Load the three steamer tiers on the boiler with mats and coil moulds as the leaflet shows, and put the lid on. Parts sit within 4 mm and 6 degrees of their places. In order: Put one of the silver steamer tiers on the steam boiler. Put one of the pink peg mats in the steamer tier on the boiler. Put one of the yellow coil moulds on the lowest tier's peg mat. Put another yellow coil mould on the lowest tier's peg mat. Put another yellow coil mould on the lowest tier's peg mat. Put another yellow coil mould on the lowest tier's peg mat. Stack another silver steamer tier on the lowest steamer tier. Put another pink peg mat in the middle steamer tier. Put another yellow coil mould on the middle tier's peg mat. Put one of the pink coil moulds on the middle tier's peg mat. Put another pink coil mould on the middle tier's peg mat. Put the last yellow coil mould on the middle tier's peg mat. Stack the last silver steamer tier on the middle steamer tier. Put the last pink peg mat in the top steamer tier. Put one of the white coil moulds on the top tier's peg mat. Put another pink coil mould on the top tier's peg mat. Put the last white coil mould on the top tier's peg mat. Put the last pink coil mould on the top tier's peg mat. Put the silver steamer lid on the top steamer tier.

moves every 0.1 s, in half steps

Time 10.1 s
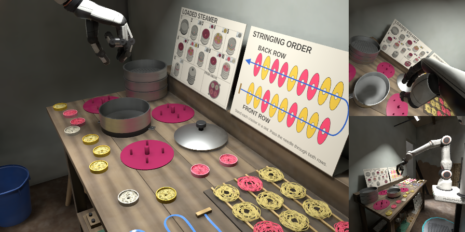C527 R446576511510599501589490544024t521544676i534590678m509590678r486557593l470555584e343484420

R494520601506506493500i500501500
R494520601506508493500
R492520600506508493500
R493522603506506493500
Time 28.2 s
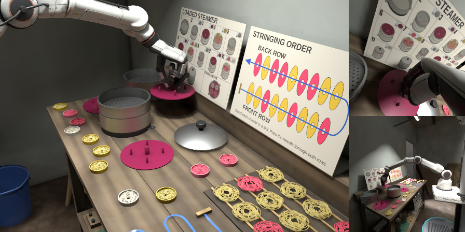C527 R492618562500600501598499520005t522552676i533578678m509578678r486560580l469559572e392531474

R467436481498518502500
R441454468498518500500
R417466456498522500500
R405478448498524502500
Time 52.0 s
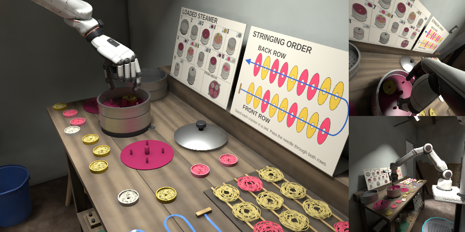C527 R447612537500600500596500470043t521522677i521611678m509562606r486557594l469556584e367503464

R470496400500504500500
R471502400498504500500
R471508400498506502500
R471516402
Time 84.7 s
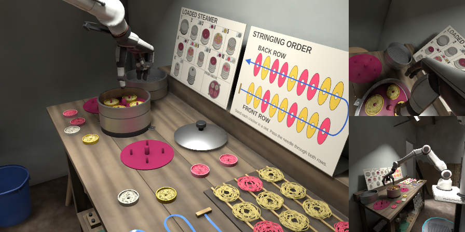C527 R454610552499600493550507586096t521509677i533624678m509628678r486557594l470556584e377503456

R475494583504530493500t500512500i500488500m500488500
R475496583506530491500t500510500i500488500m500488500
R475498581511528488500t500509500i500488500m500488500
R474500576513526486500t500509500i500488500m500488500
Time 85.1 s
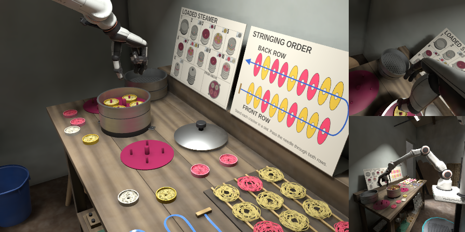C527 R449609571503600497568500573066t521523677i533608678m509612678r486557594l470556584e373507465

R475504572513526486500t500509500i500488500m500488500
R478506567513524484500t500509500i500488500m500488500
R477508565516524483500t500509500i500495500m500488500
R477510565517524479500t500510500i500495500m500495500
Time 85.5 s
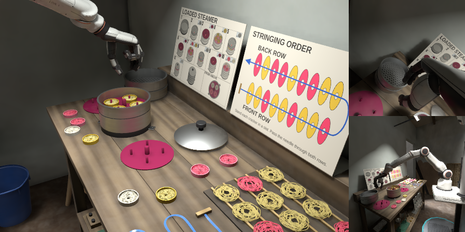C527 R445610584511599504579489560042t521533677i533595678m509598678r486557594l470556584e369512474

R477514563517522477500t500503500i500496500m500495500
R478522557517522477500t500504500m500497500
R481526545515520479500t500501500m500498500
R486526528512514482500t501507499i500497499m500497499r500500498l500500498
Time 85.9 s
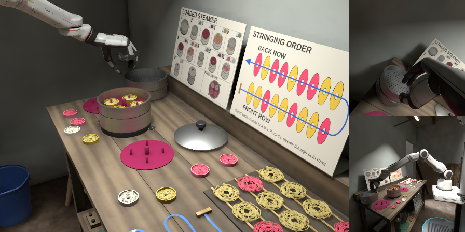C527 R440615599529595513585468542030t521540677i533590678m509592678r486557594l470556584e364521484

R494518511509508486500t500501500i501500500m500499500r499500500l500500501
R500508502t500501500i500501500r500500501l500500501
Rr500500501
hold
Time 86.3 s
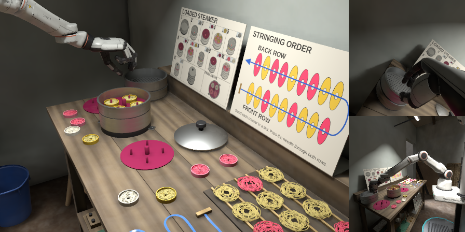C527 R440618602535592516584462538027t522542677i533591678m509591678r486557594l469556585e363523487

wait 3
R499498496
hold
R501496496
hold
hold
R495510497
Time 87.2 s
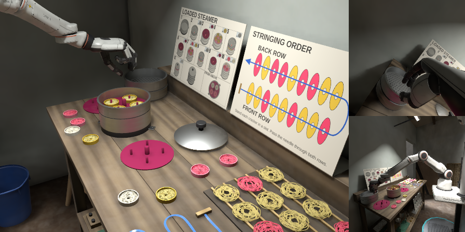C527 R440618601535592516584461538027t522542677i533591678m509591678r486557594l469556585e363523486

R493524496
R495538495
R499542496
R498538498
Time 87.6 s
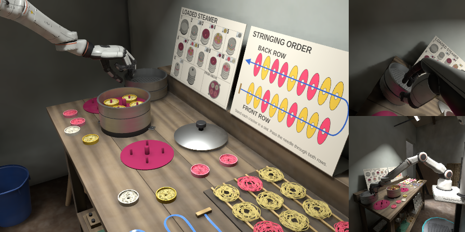C527 R439627601535592516584462538027t522542677i533591678m509591678r486557594l469556585e363526488

R498530498
R498520498
R501514496
R500506498
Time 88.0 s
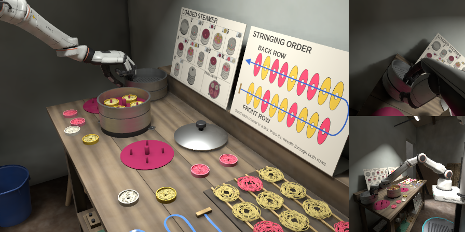C527 R439631601535592516584462538027t522542677i533591678m509591678r486557594l469556585e363529490

hold
hold
Rt500503500i500498500m500497500
Rt500505500i500495500m500495500
Rm500495500
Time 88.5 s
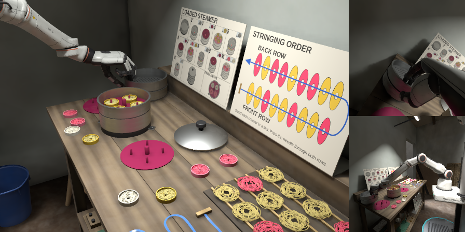C527 R439631601535592516584462538022t522545677i534588678m509588678r486557594l469556585e363529490

Rt500504500i500495500m500495500
Rt499504500i500495500m500495500
Rt499504500i500495500m500495500
Rt500504500i500495500m500495500
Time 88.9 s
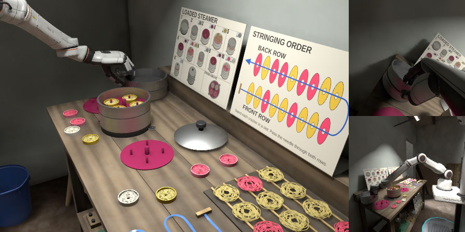C527 R439631601535592516584462538010t521550677i534582678m509581678r486557594l469556585e363529490

Rt500504500i500495500m500495500
Rt500504500i500495500m500495500
Rt500505500i500494500m500500499
Rt500504499i500498499m500497499
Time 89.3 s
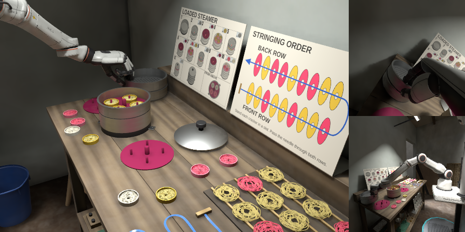C527 R439631601535592516584462538002t521554677i534577679m509578679r486557594l469556585e363529490

Rt501512495i498494497m499493496r500501497l501500497
Rt502520492i497490495m499488495r500500496l501501496
Rt503522491i497489495m499488494r500500496
Rt503522492r500500496l501501496
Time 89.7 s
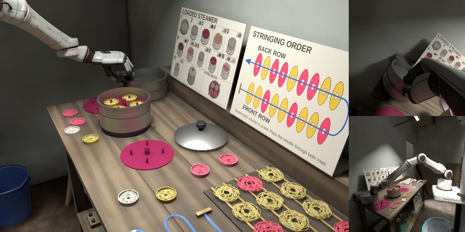C527 R439631601535592516584462538000t521556676i533576678m509576678r486557590l470557581e363530490

Ri498490496r500500496
Rr500501496l501501497
Rr500501496l500501497
hold
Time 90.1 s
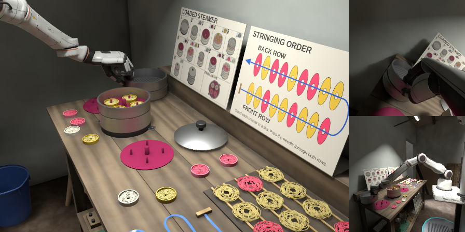C527 R439631601535592516584462538000t521556676i534576677m510576678r486558585l470558577e364529490

Rr499501496l500501497
hold
Rr499501497l500501497
R500494498
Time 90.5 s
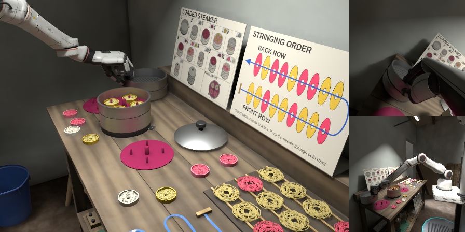C527 R439631601535592516584462538000t521556676i534576677m510576678r486559581l469559574e364529490

Rr500502498
hold
hold
R499482496
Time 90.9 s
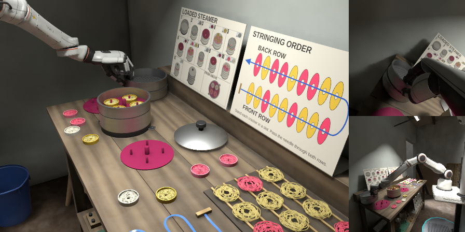C527 R439631601535592516584462538000t521556676i534576678m510576678r486560580l469559572e364529490

R499466494500502500500
R497444487500506500500
R493432474500508500500
R486424450500512498500
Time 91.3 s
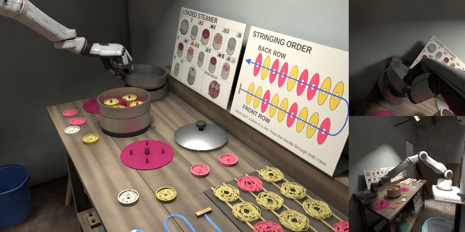C527 R438621599535593514586462535000t521556676i534576678m510577678r486560580l469559572e362523487

R480430427500514498500
R477444412500514500500
R477458403498514500500
R474470399498516500500
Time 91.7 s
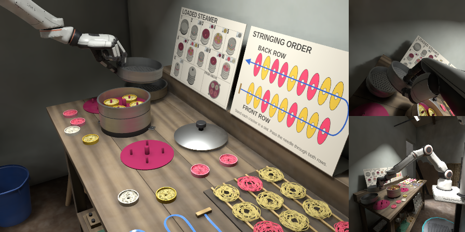C527 R434609581537592512589461526000t521556676i534577678m510577678r486560580l469559572e357508475

R472476396498516500500
R473482394498514502500
R475488393498514502500
R473494392496516499500
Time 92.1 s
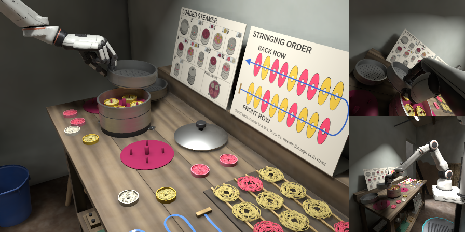C527 R428605558537592508591462516000t521556676i534576678m510577678r486560580l469559572e352498462

R474500397496516499500
R477506405498514500500
R482510421498512500500
R488516449498508500500
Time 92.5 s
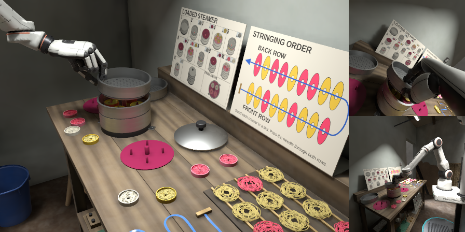C527 R424606538538592504592461508000t521556676i534577678m510577678r486560580l469559572e349492452

R495518474498506500500
R498510489
R499502496
R499498496498500500500
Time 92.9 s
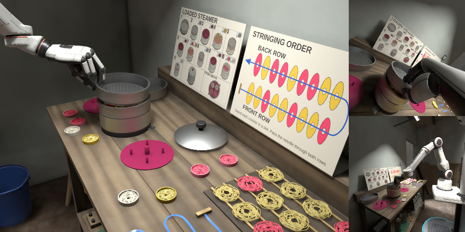C527 R423609535538592503592462506000t521556676i534576678m510577678r486560580l469559572e349492453

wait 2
R500496498
hold
R500498498
hold
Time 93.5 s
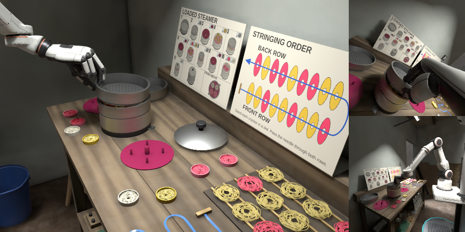C527 R423609535538592502592462506000t521556676i534577678m510577678r486560580l469559572e349493453

hold
hold
R498500498501500496500
R498502498499500494500
R498506498500500492500
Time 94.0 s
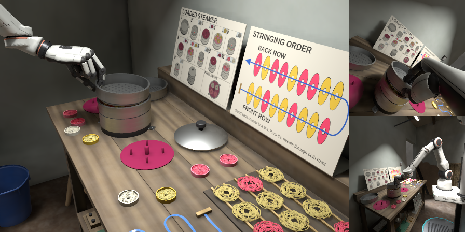C527 R423610535540592502592460506000t521556676i534577678m510577678r486560580l469559572e349493454

R498506498500500490500
R498506498500500490500
R498506498500500492500
R498506498499500494500
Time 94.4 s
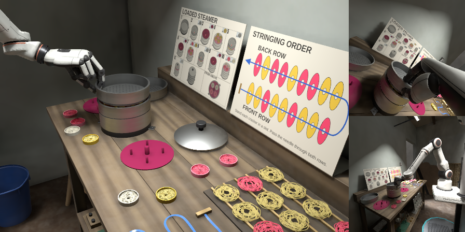C527 R423611535545589502589455506000t521556676i534577678m510577678r486560580l469559572e349495457

R498506498
R500506498
R501508496500500498500
R501506496
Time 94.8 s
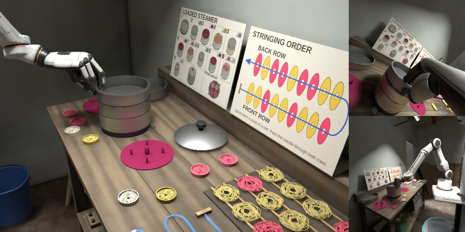C527 R423614535546589501588454506000t521556676i534576678m510577678r486560580l469559572e349496459

R500506498t503521492m498487493r500501499
R500502498
hold
hold
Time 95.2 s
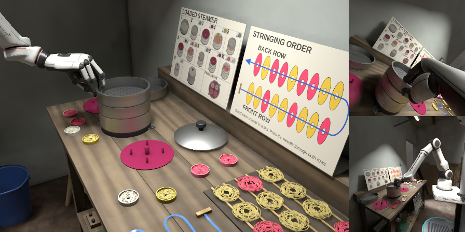C527 R423615535546589501588454507000t521556676i534577678m509577678r486561579l469559572e349496460

hold
R501500496t503516494i498492497m499491495
Rt501505498i499497499m500497498
Rt500499500i500501500m500501500
Rt500499500i500501500m500501500
Rt500498500i500502500m500501500
R500498498t500498500i500502500m500502500
Rt500494500i500506499m500507499r500499502l500499502
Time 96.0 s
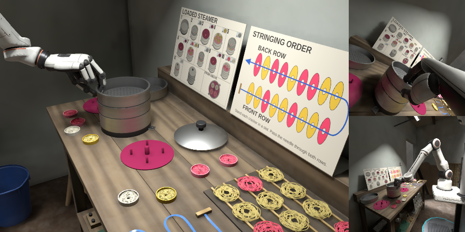C527 R423615535547588501588453507006t521552676i534580678m509580678r486561579l469559572e349496460

Rt500489501i500509500m500510500
Rt500492501m500507500r500497509l501497507
Rt500497500r500498506l501498504
R499496496t500499500i500502500m500502500l501498507
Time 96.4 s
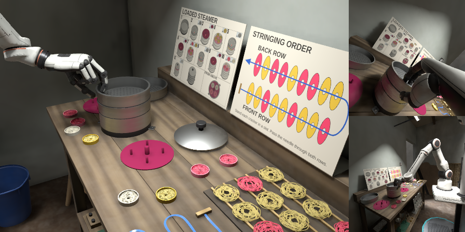C527 R423615535547588501588453507023t521544676i534588678m509589678r486558587l469556578e349496460

R499480496t500498500i500502500r500498504l501499506
R500462498i500502500r500498505
R500452498501502504500
R500454502501504506500r500500502l500500501
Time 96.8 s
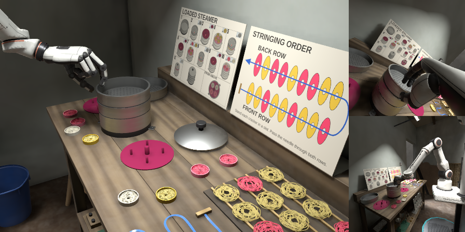C527 R423607535545589501589455505027t521542676i534590678m509590678r486556592l470555584e348494455

R499462524500506508500r500501502
R496476548502508513500
R495490574503512515500
R493498593503514517500
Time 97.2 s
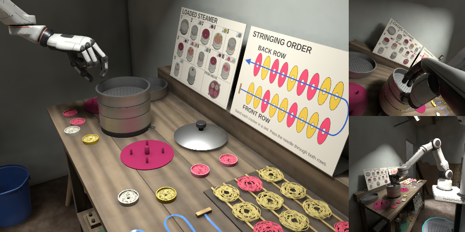C527 R421603548537593499593463498027t521542676i534590678m509590678r486557593l470555584e349496459

R490510598502512521500
R490520596504512521500
R494532591506512520500
R495546585506512520500
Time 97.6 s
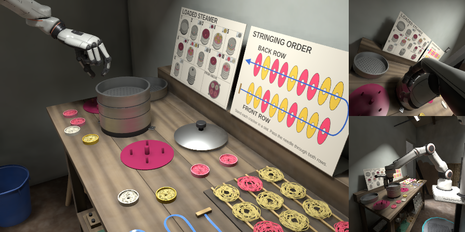C527 R418609570521598497597478487027t521542676i534590678m509590678r486557593l470555584e352508476

R497562575504514519500
R497574563506514520500
R499584545506512520500
R503584527507512518500
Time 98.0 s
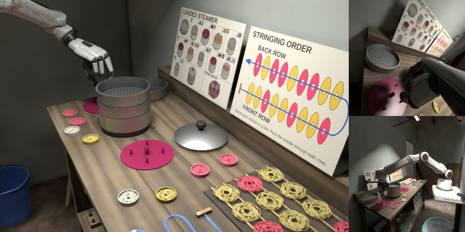C527 R417627582506600498597493476027t521542676i534590678m509590678r486557593l470555584e356527491

R503572513505510513500
R504552503504506509500
R502524498503502505500
R503506496
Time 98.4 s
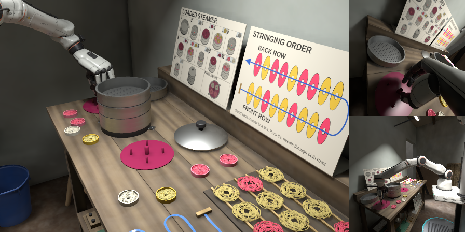C527 R417636584500600499596500472027t521542676i534590678m509590678r486557593l470555584e359536495

R501496496502500500500
hold
R500500498
R500512500
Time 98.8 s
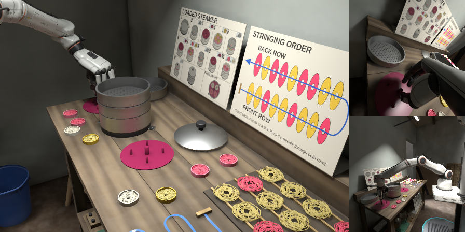C527 R417637584500600500596500472027t521542676i534590678m509590678r486557593l470555584e359535495

R500522500502500500500
R500528500
R500526498
R498522498
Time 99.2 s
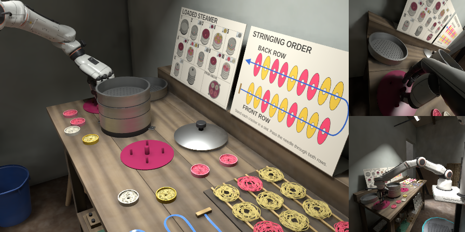C527 R417643584500600500596500472027t521542676i534590678m509590678r486557593l470555584e360538496

R498514498
hold
R500498498
Rt500503500i500498500m500497500
Rt500505500i500495500m500495500
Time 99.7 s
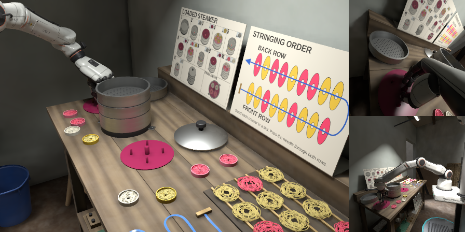C527 R417645585500600500596500472024t521544676i534589678m509589678r486557593l470555584e360539496

Rm500495500
Rt500504500i500495500m500495500
Rt500504500i500495500m500495500
Rt500504500i500495500m500495500
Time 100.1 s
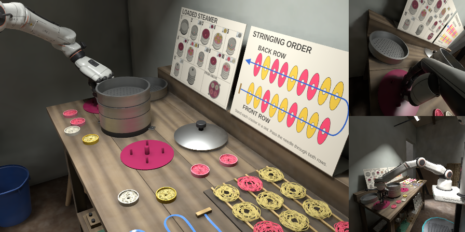C527 R417645585500600500596500472012t521549677i534583678m509582678r486557593l470555584e360539496

Rt500504500i500495500m500494500
Rt500504500i500495500m500494500
Rt500499500i500495500m500500499
Rt500502500i500499500m500498499
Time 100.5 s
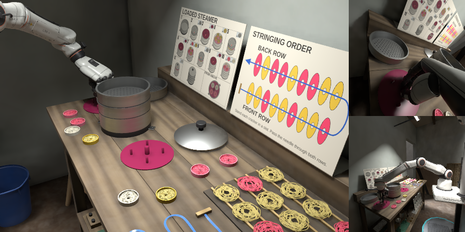C527 R417645585500600500596500472008t521549677i534578679m509579678r486557593l470555584e360539496

Rt501508498i499498499m500495498r500501499l501500499
Rt501513496i499496498m500493497r500500496l501501496
hold
Rt501512496i499495498m499493497r499500496l501501496
Rr499500496l501501497
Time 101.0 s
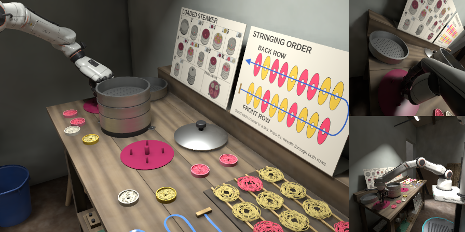C527 R417645585500600500596500472005t522551677i534578678m509578678r486557589l470556580e360539496

Rr500501496l501501497
Rm500494498r500501496l500501497
R499494496
R499472496r500501496l500501497
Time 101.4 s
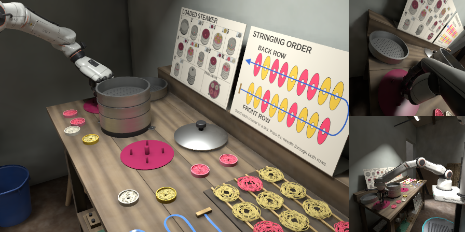C527 R417645584500600500596500472004t522552676i534578678m509577678r486558584l470558576e360539496

R500444498
R500416498t500512497i498494498r500501497l500501497
R501398496t500511497r499502498
R499388496t500513496
